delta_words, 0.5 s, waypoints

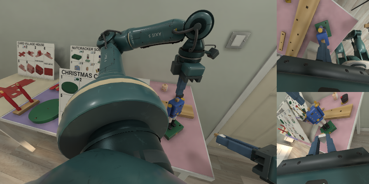R 251 295 155, -46 46 76, 87 39 30, 21. L 153 232 309, 1 100 0, 4 0 -100, 0. Base. Head 74 37. Camera 466, 0 61 80, 100 0 0

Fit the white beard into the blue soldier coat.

R left 50 up 3 away 74 tipaway 19 ccw 9 tipright 12 close 21 L right 0 open 1 B500500500 E499500
